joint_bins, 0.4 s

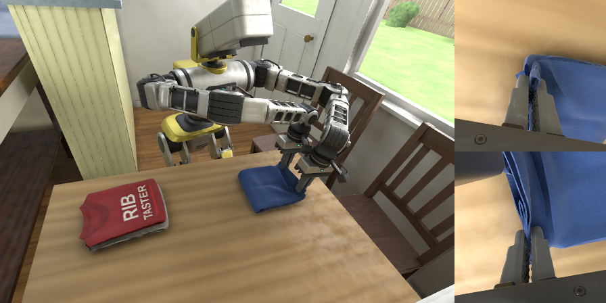R joints 105 -15 -106 76 -72 81 -80, 369 126 828, 1 -11 -99, -24 -96 11, 5. L joints 88 31 -87 88 96 -86 -138, 475 100 827, -7 -16 -98, -24 -96 17, 6. Torso joints 283. Base. Camera 749 -436 1395, -61 47 -64, 55 83 9

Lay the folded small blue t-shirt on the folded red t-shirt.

134 131 133 131 131 133 128 0 133 126 130 127 132 123 130 11 128 128 128 128
